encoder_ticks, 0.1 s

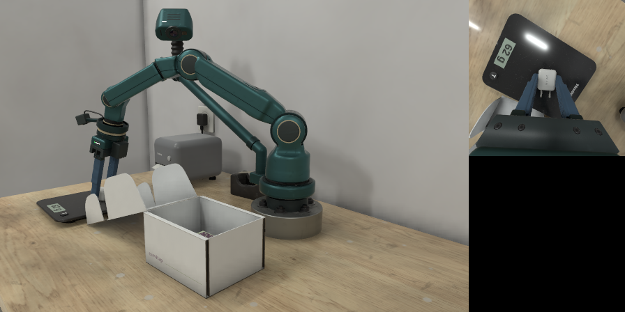R joints 49 51 67 -6 47 -160, 242 -367 40, 11 -25 -96, -91 -42 0, 35. Camera 592 525 318, -64 -74 -21, -76 65 0
2605,2628,2810,1979,2582,228,35

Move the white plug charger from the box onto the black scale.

2605,2628,2810,1979,2582,228,58
